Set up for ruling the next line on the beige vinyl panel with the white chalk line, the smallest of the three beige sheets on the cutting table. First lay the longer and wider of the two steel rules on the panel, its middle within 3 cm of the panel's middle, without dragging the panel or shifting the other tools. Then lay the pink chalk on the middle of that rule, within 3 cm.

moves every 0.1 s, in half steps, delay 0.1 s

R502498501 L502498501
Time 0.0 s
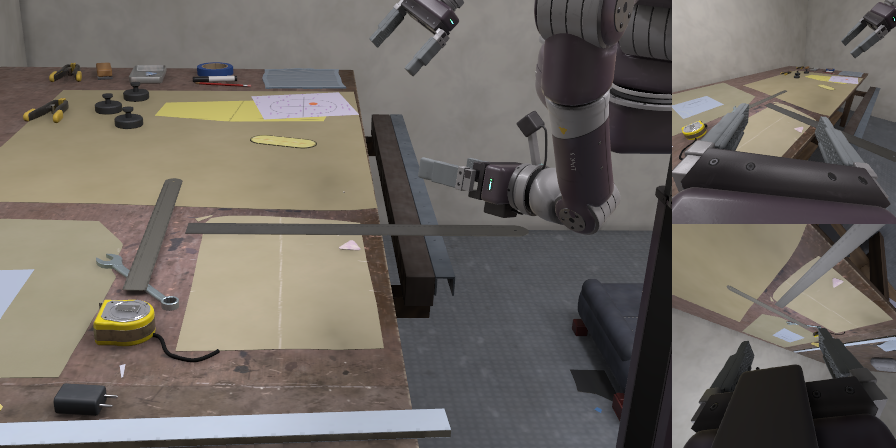C523 R529588654435573481560535428094e587481654 L543605550433508574573522564094e569536489

R503502499500498500500
R506512492502492495500
R513530480506480487500
R523550469511466481500
R534568463516452474500
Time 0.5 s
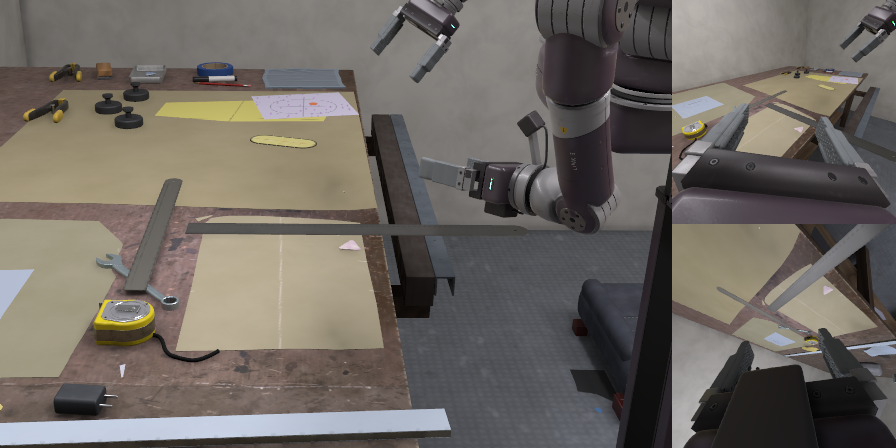C523 R531594650444579475573532439094e583483655 L543605550433508574573522564094e569536489

R545582463525438469500
R552592471532428468500
R552598486539420471500
R545600502545414476500
R528596515550408485500
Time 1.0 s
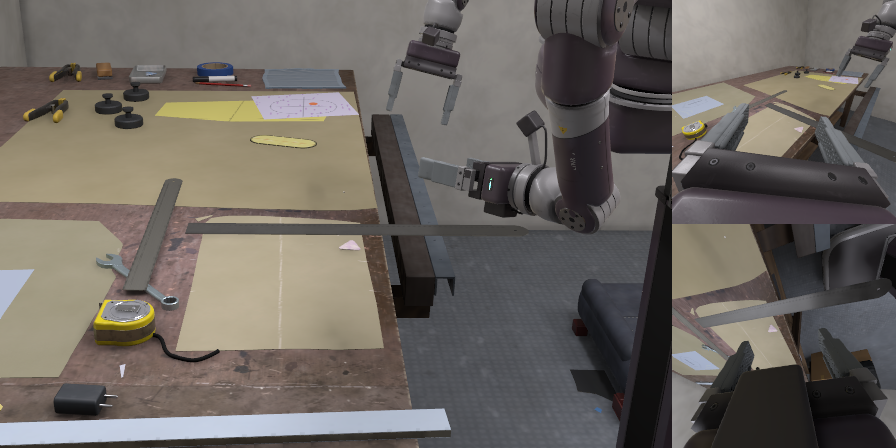C523 R543619645485597480598517508094e565495653 L543605550433508574573522564094e569536489

R505588518551404494500
R481578513548402506500
R461570498543404517500e501578448 Le498500499
R451560478533410524500
R434558451527402532500
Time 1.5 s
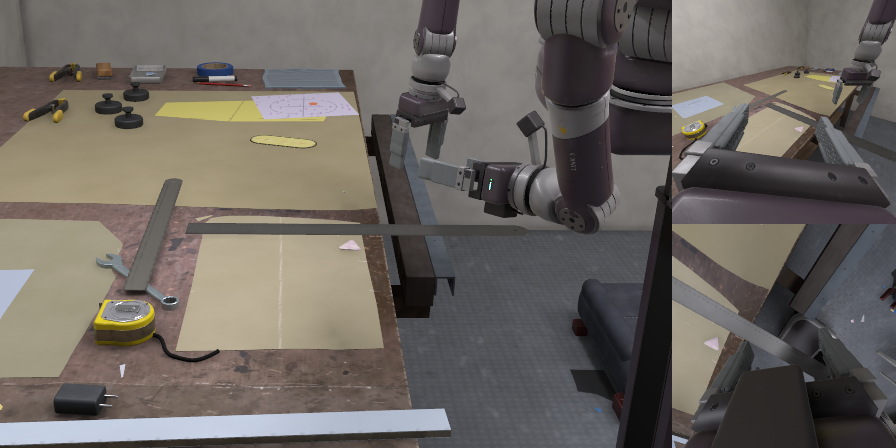C523 R540639647487599509562501578094e562514642 L543605550433508574573522564094e569536489

R432554426519400535500
R458536427510424526500e496550461
R478520440503448519500
R490514454498464514500
R496508474498478510500
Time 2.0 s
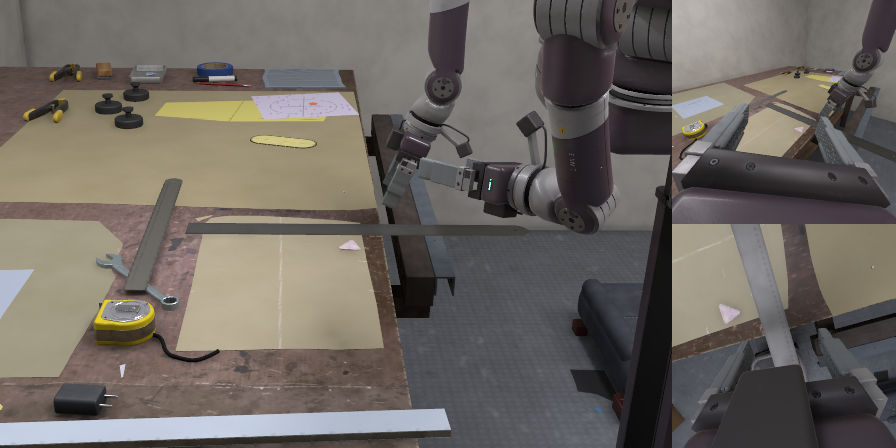C523 R529649630461592501502499600094e561527632 L543605550433508574573522564094e569536489

R501502492
hold
R502498501
hold
R502500501500500500492
R504516502
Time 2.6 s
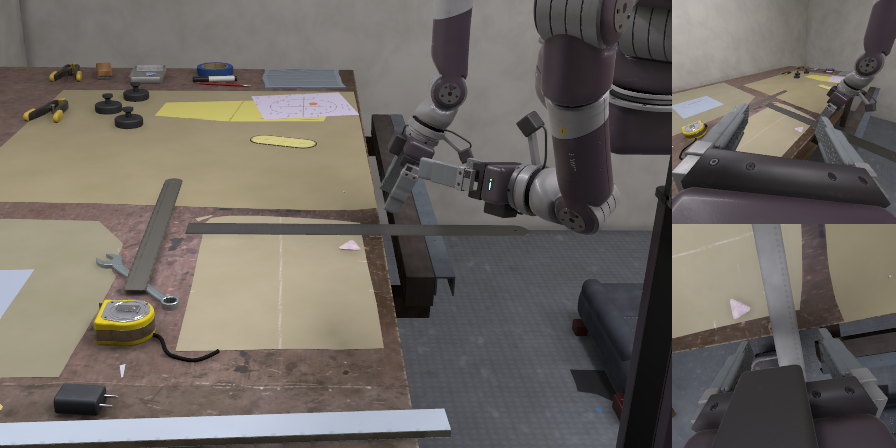C523 R529649629459591499498500600089e562528631 L543605550433508574573522564094e569536489

R507534503500498500486e480532496
R510548502
R508554501500498500495
R506550501
R504540502
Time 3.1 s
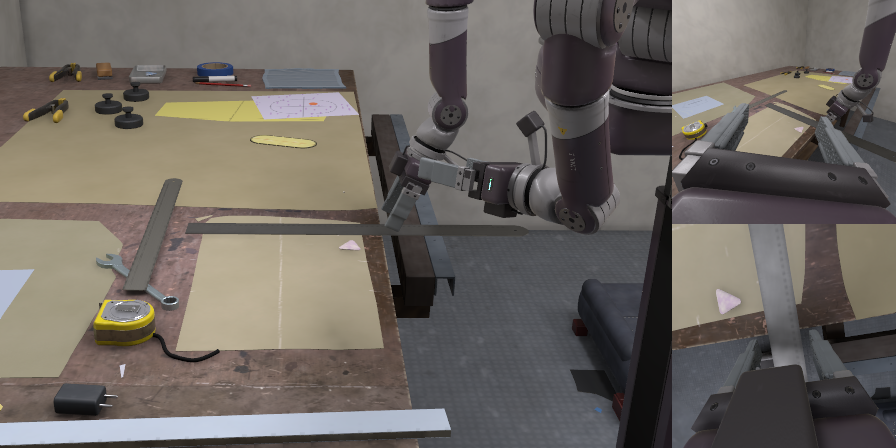C523 R530662629460591499497500600070e557540631 L543605550433508574573522564094e569536489

R502526501
R499514502
R499506502
R502502501500500500497
R502498501500500500497
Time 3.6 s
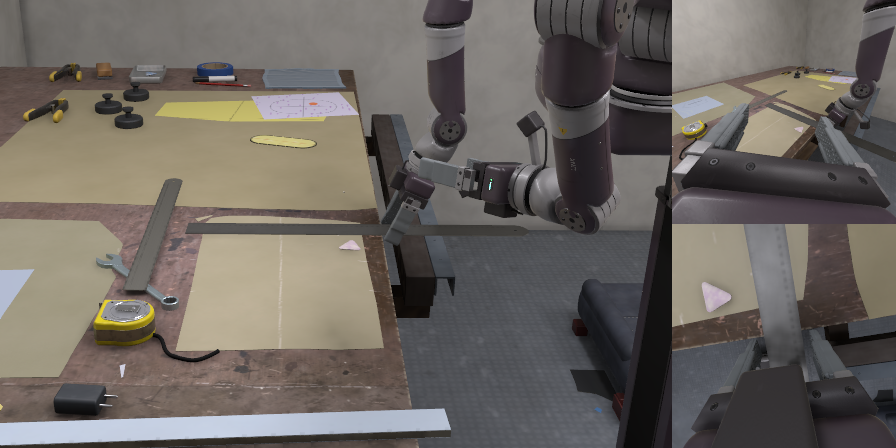C523 R530666629459591499497500600067e557544631 L543605550433508574573522564094e569536489

R502498501500500500460
R502498501500500500460
R502498501500500500490
R502498501500500500490
R502500501500500500490
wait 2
R501498503
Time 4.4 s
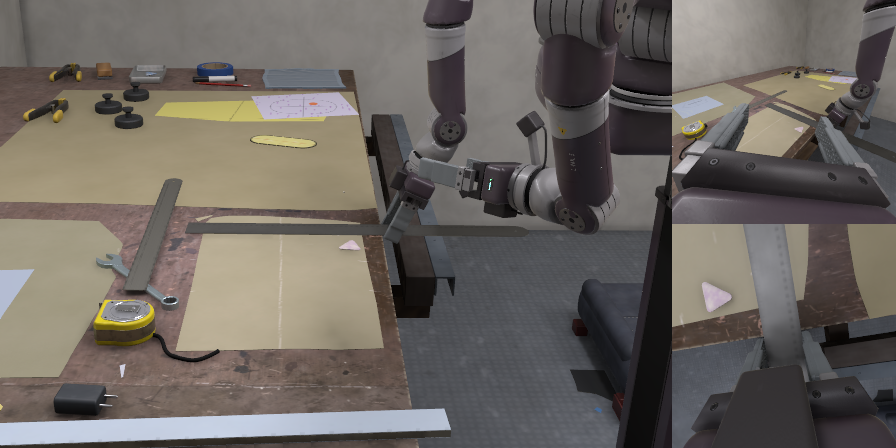C523 R530666629459591499497499600050e557544630 L543605550433508574573522564094e569536489

hold
hold
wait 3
R504496502
hold
hold
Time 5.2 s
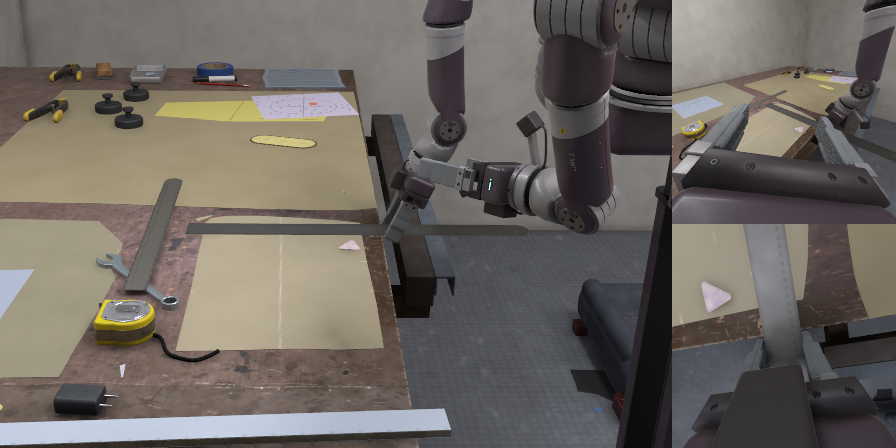C523 R530666629460592499497499600050e557544630 L543605550433508574573522564094e569536489

R501498503
hold
R502494501
R502480501
R502464501
R501450503
R501442503
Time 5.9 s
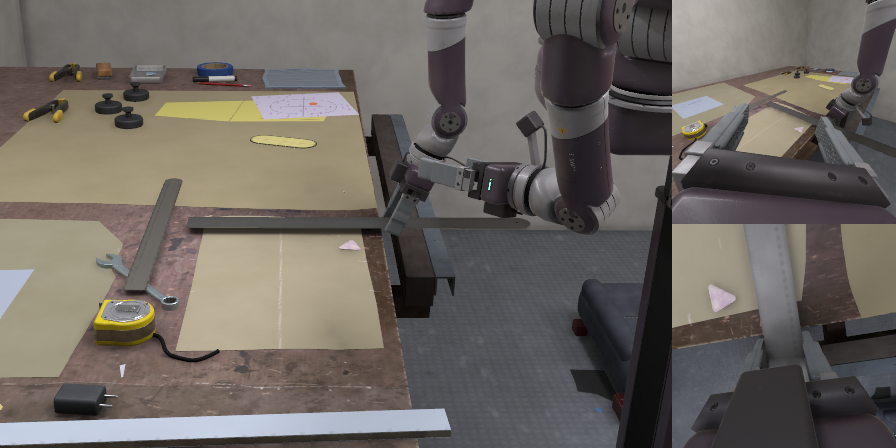C523 R531660629460592499497500600050e558537631 L543605550433508574573522564094e569536489

R500446500499500502500
R500454500
R499468502
R499480502
R502490501
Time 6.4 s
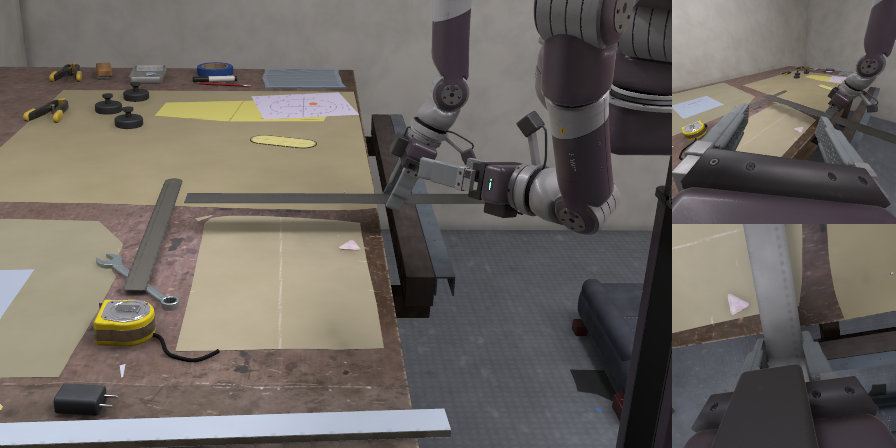C523 R530650629460592499497500600050e560528632 L543605550433508574573522564094e569536489

hold
hold
hold
R496498498499492502500
R492496494498484504500
R486496492500476504500
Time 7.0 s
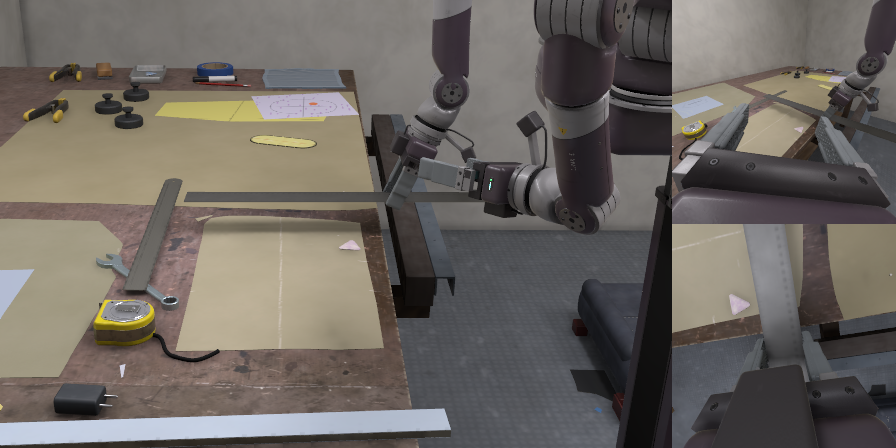C523 R530649629460592497492500600050e560527632 L543605550433508574573522564094e569536489

R483496488501472503500
R480496487499468502500
R478494486499466502500
R480496487499466502500
R478494486499466502500
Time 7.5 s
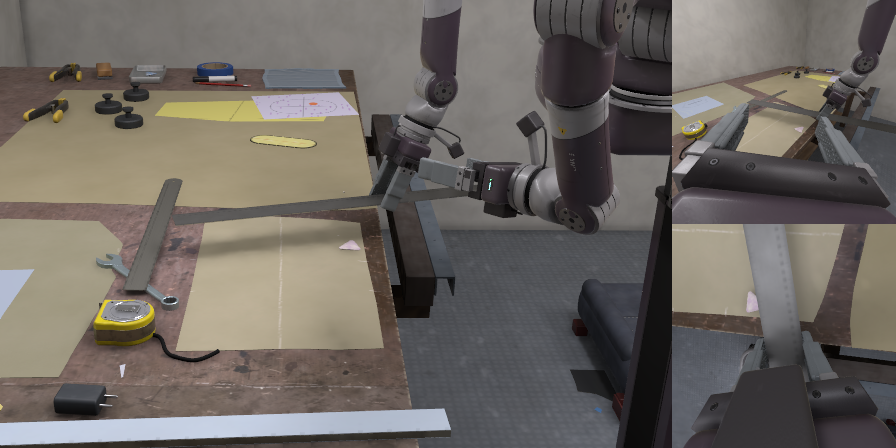C523 R525649625463592485463500593050e557528635 L543605550433508574573522564094e569536489

R481494485499466502500
R481494485498466504500
R479496484498466504500
R477496483499466502500
R471496481499466502500
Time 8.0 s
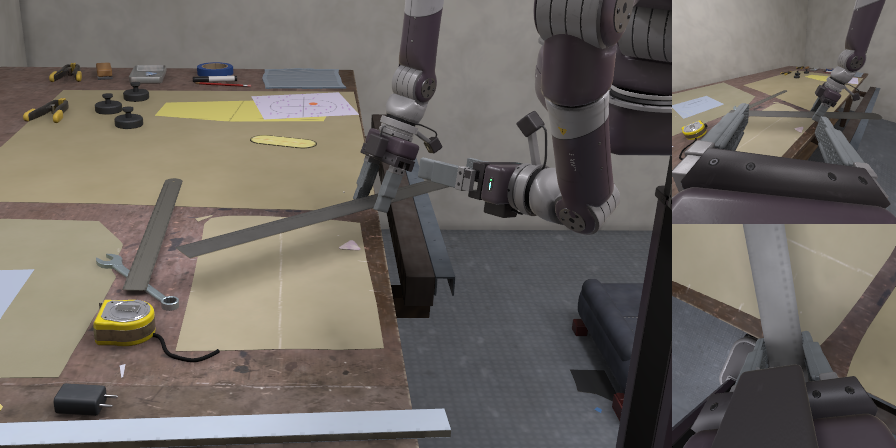C523 R519649620470592473434500575050e550528637 L543605550433508574573522564094e569536489

R468496479499466502500
R460496476499466502500
R456498472499466502500
R447498468498466504500
R443498466498466504500
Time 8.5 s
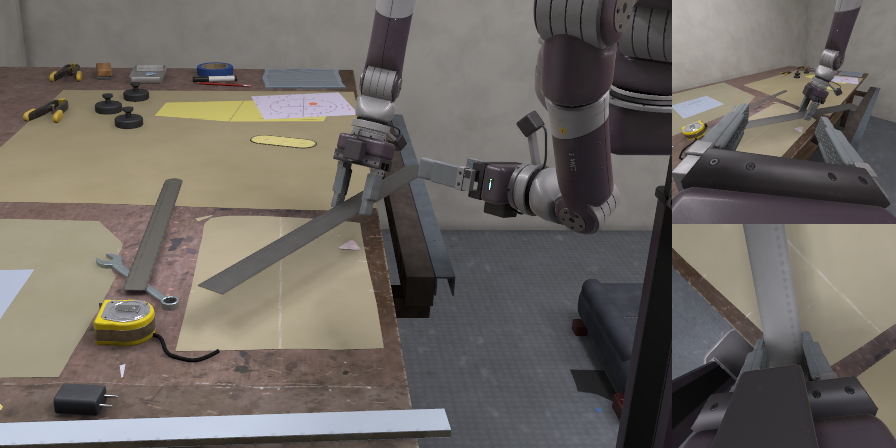C523 R509650613481592466413500549050e539530635 L543605550433508574573522564094e569536489

R439498464498466504500
R436498463499466502500
R435498464499466502500
R437498465499466502500
R437500465498466504500
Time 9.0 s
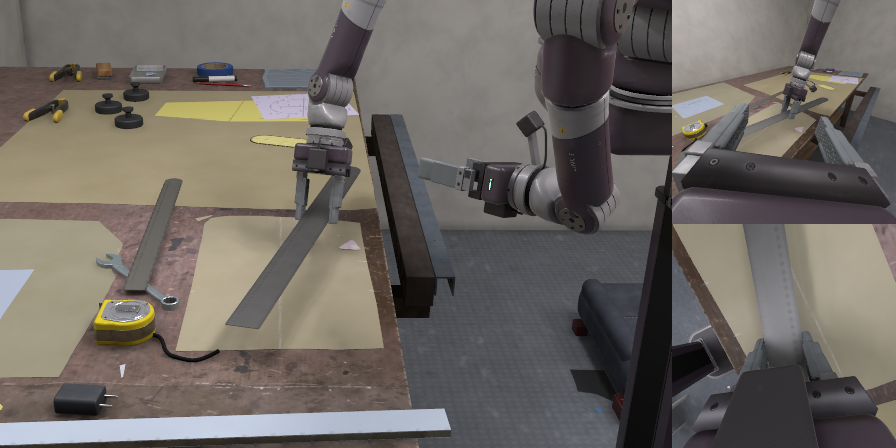C523 R493651603494592462401500517050e532539630 L543605550433508574573522564094e569536489

R440506467499468502500
R458526477499478502500
R477544488497488503500
R491546496497496503500
R496536500
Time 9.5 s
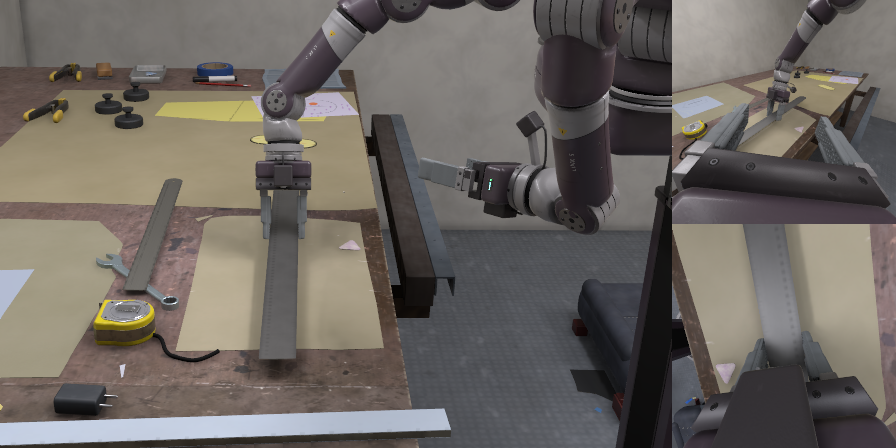C523 R482658597502593462400500495050e531559628 L543605550433508574573522564094e569536489

R500524500
R502516501
hold
hold
hold
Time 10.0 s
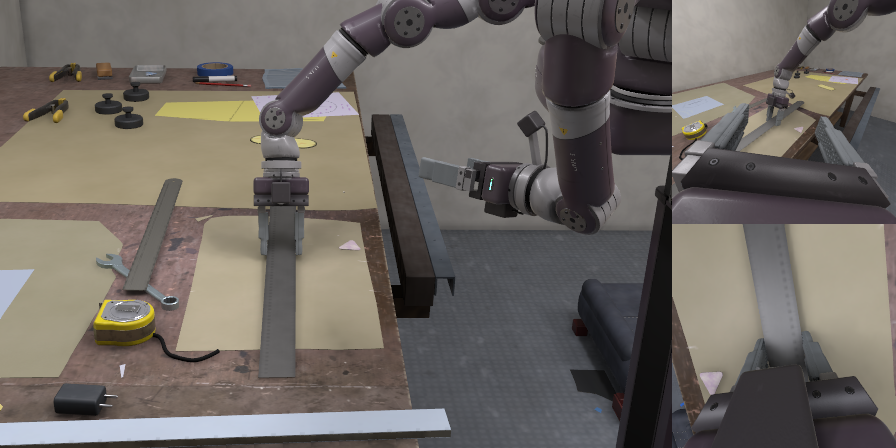C523 R481663597502593462400500495050e532564628 L543605550433508574573522564094e569536489

R504500502497500501506
R504498502498500499513
R502496501
hold
hold
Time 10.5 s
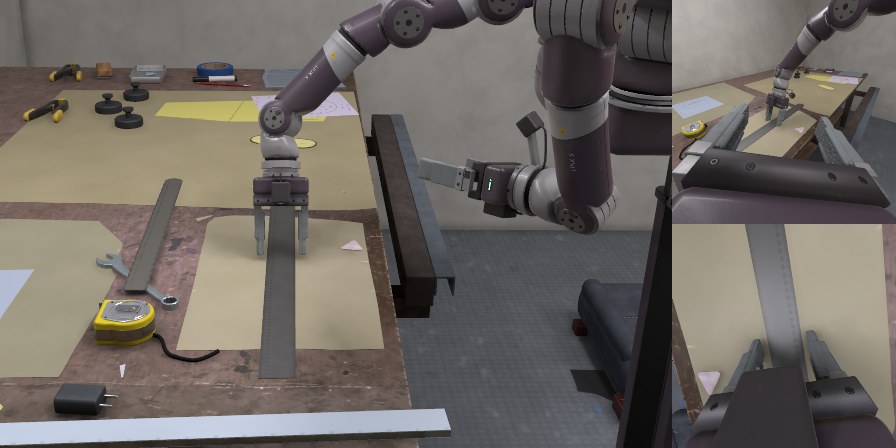C523 R481663597502592462400501495063e532564628 L543605550433508574573522564094e569536489

hold
R503478503
R505456504499500502505
R511438505499506502500
R526432510500514500500
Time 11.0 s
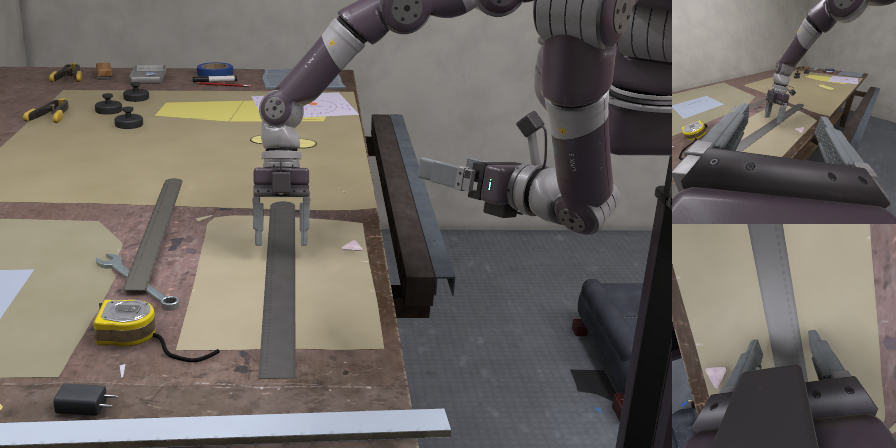C523 R482655597501592461400499497068e531554628 L543605550433508574573522564094e569536489

R550444520501526498500
R572462530499538497500
R587474536498546499500
R591476541501550498500
R589480542503548497500
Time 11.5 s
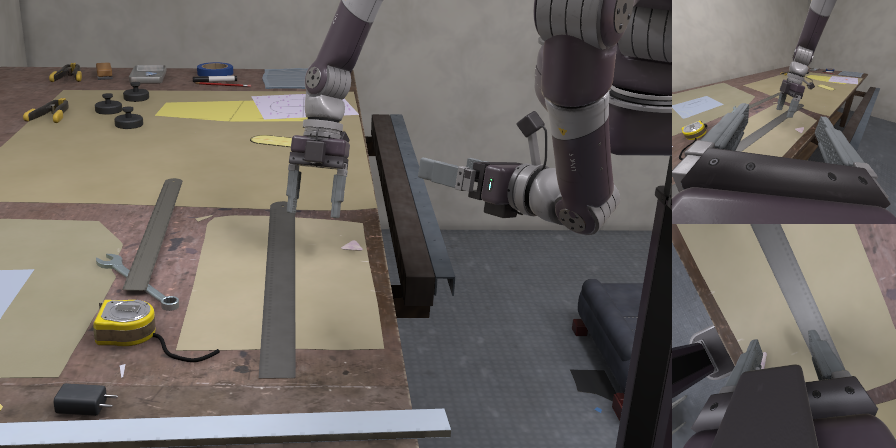C523 R499645604487592463405500532068e535528630 L543605550433508574573522564094e569536489

R580486536503544499500
R559510520501534498500
R538534504501524498500
R514542493501512498500
R500534489500504500500
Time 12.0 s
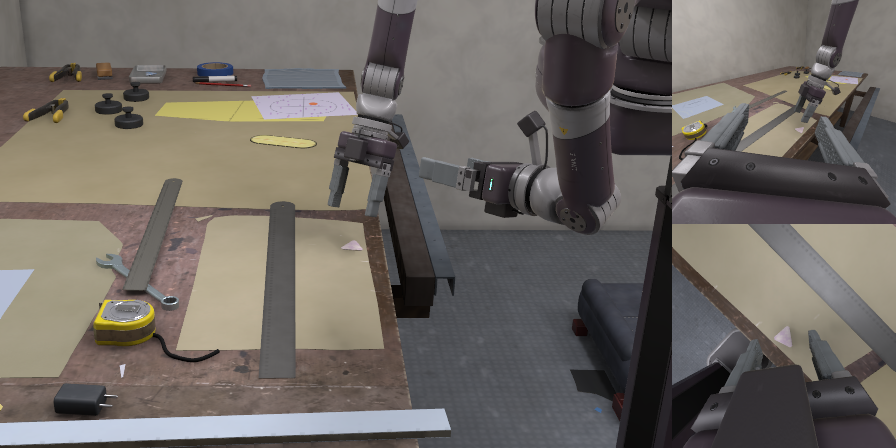C523 R512649608479593469417500556068e543528630 L543605550433508574573522564094e569536489

R499518493
hold
R502498501
hold
R501502503500500500488
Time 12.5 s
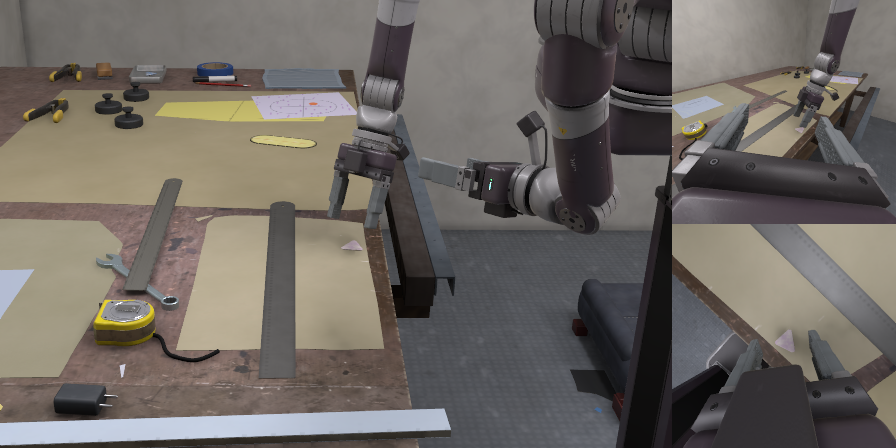C523 R512652607479593469418500557068e542531629 L543605550433508574573522564094e569536489

R501514498
R502528496500500500489
R504538495
R504538495
R503530497
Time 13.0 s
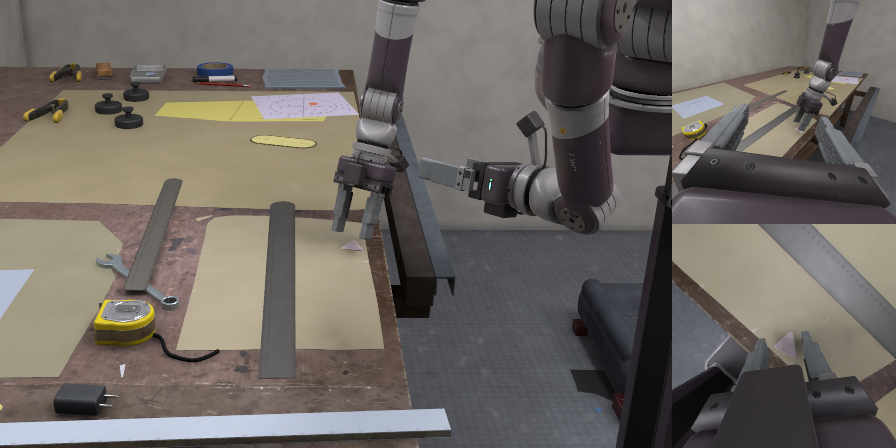C523 R512659606479593469417500556048e541538628 L543605550433508574573522564094e569536489

R502522501
R501516503
R501512503
hold
hold
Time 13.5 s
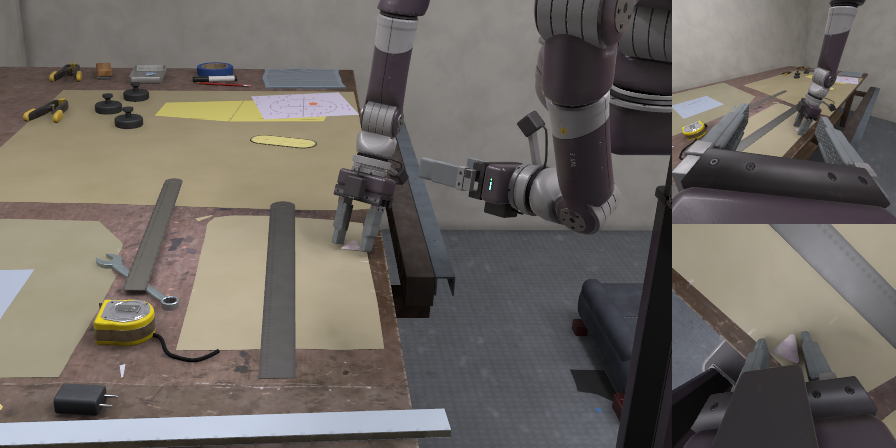C523 R512663606479593469418500557048e541542627 L543605550433508574573522564094e569536489

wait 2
R503502503
R503500503500500500497
hold
R502500501500500500497
hold
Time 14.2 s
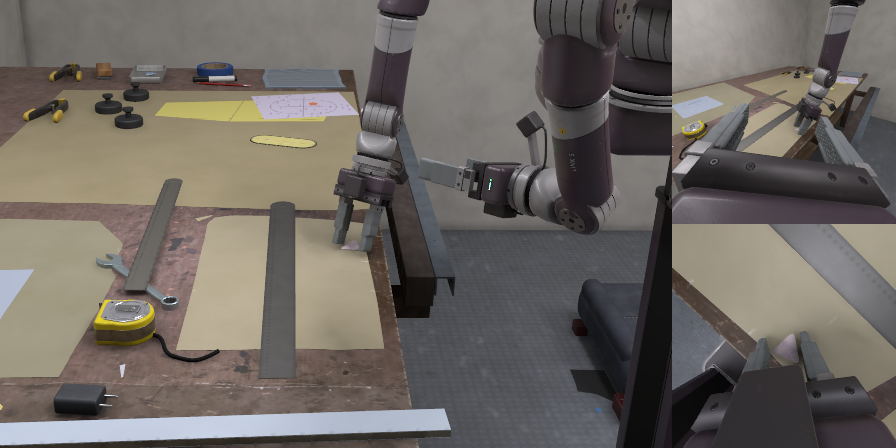C523 R512663606479593469418500557042e541542628 L543605550433508574573522564094e569536489

R504500502500500500497
hold
R503500503500500500497
hold
R501500503500500500497
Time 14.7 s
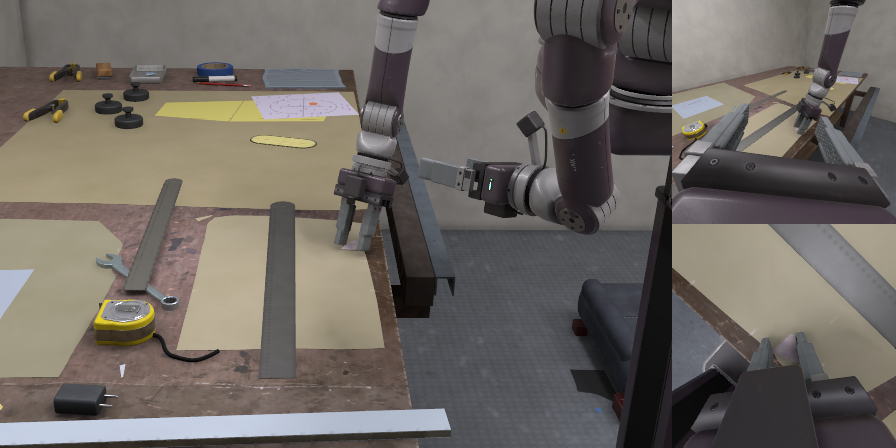C523 R512663606479593469418500557037e541542628 L543605550433508574573522564094e569536489

hold
R502500501500500500497
hold
R504498502
R504486502
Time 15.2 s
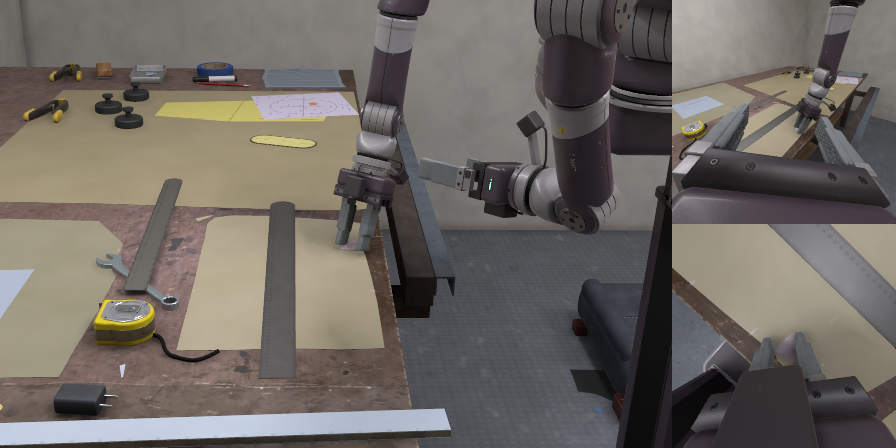C523 R512663606479593469418500557033e541542628 L543605550433508574573522564094e569536489

R501474503
R501468503
R502470501
R502476501
R502486501
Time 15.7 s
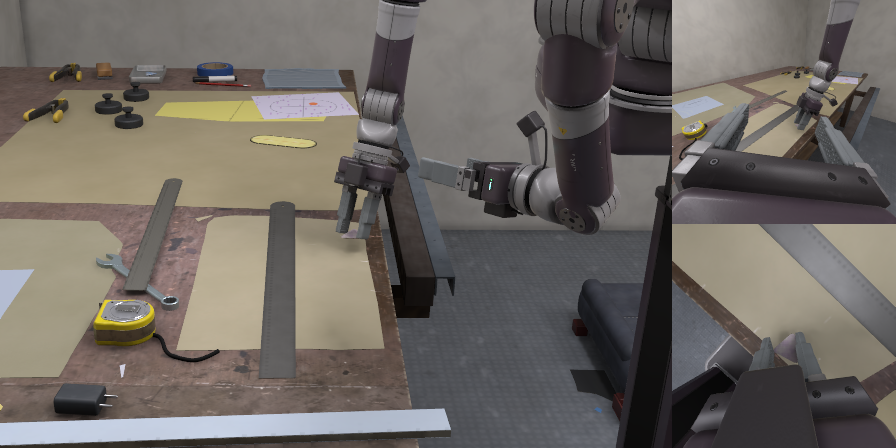C523 R512656606479593469418500557033e542535628 L543605550433508574573522564094e569536489

R502494501
hold
hold
R486498487
R466498472
R448498455
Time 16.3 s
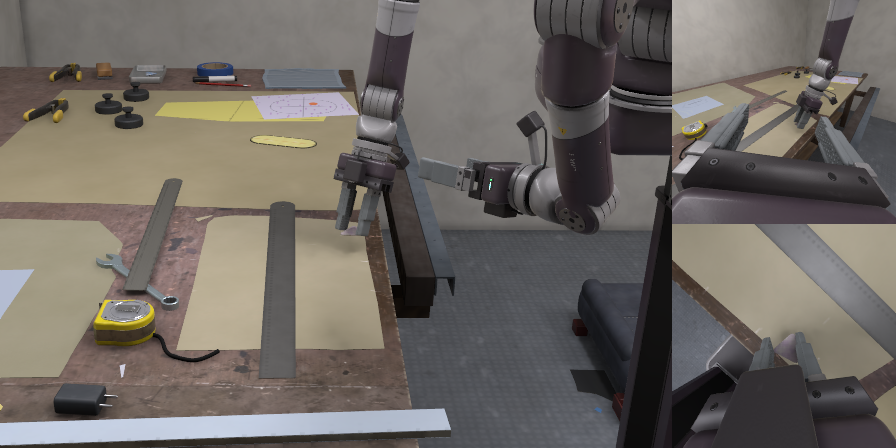C523 R510655604479593469418500557033e540535625 L543605550433508574573522564094e569536489

R435498445
R427498437
R424498434
R424498434
R429502442
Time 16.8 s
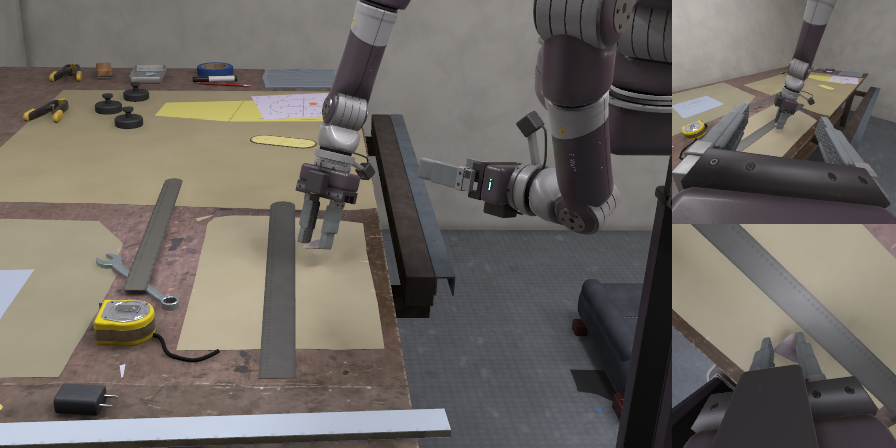C523 R491656588479593469418500557033e534541615 L543605550433508574573522564094e569536489

R452516461
R472530479
R488530492499500502500
R496520498
R501508503
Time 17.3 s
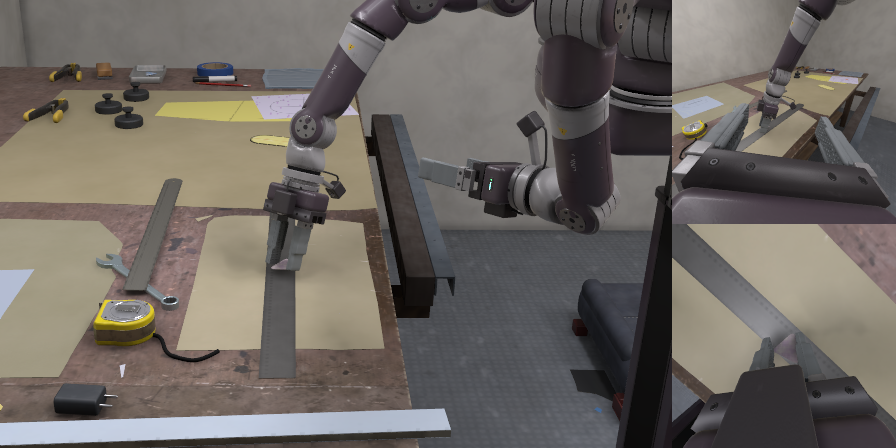C523 R482662580479593469418500557033e534553613 L543605550433508574573522564094e569536489

R501502503
hold
hold
R502498501500500500505
hold
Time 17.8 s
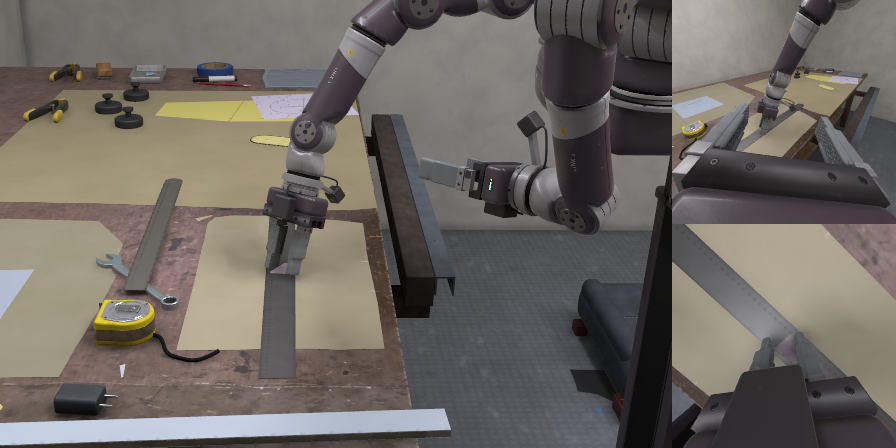C523 R482662580479593469418500557034e534554613 L543605550433508574573522564094e569536489

R502498501500500500510
hold
R503494503
R503476503
R505452504500500500505
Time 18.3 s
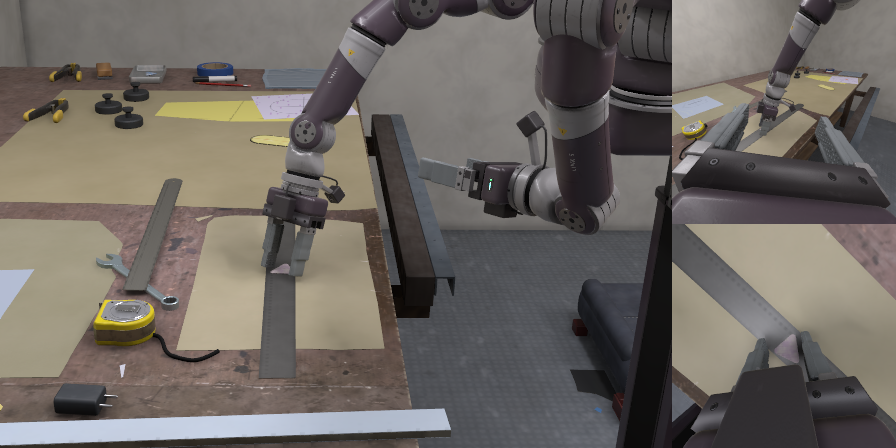C523 R482662580479593469418500557048e534552613 L543605550433508574573522564094e569536489

R512430516
R526420531500500500510
R537418549
R549424563500500500508
R551430568
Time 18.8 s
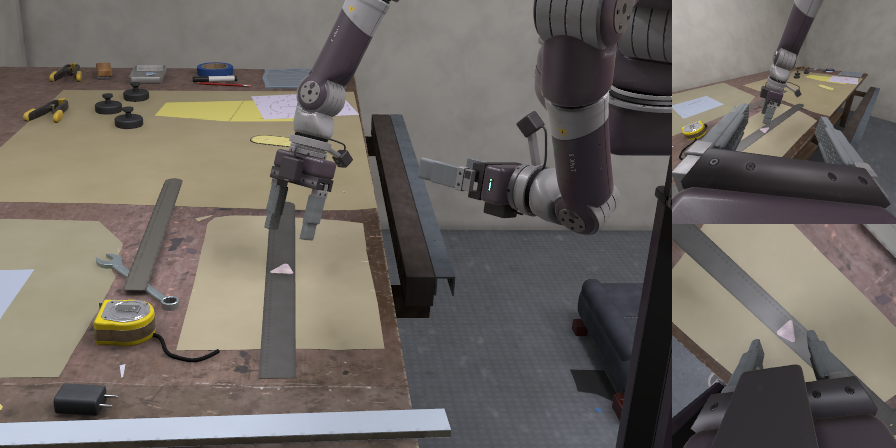C523 R487643587478593469418499557072e536528618 L543605550433508574573522564094e569536489

R549436563501498498504
R541452551
R529466537
R518484519
R509494509
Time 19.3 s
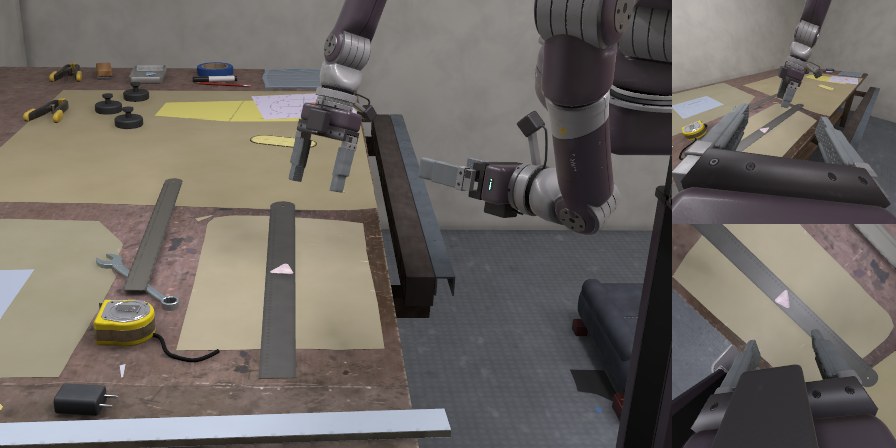C523 R496630600478593469417499556075e540514625 L543605550433508574573522564094e569536489

hold
hold
hold
hold
hold
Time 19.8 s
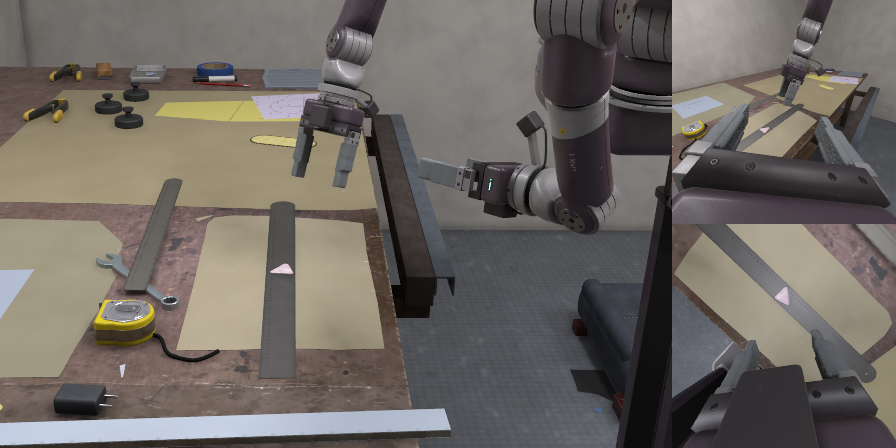C523 R497630600479593470417500556075e540514625 L543605550433508574573522564094e569536489

hold
hold
hold
hold
hold
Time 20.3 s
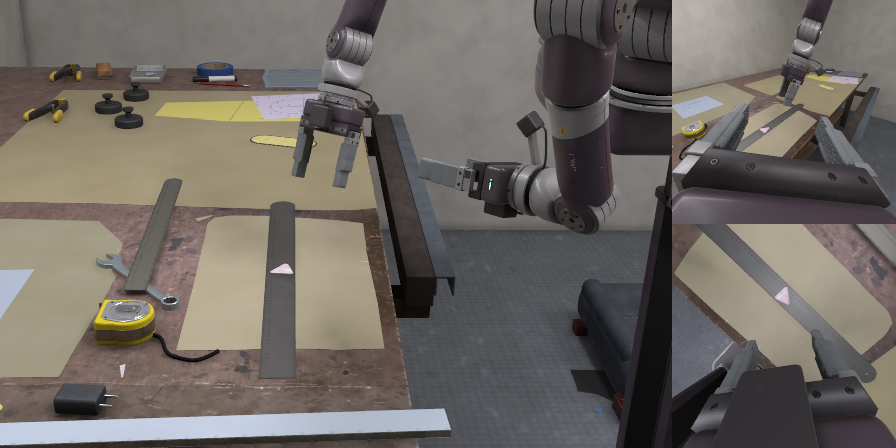C523 R497630600479593470417500556075e540514625 L543605550433508574573522564094e569536489

done
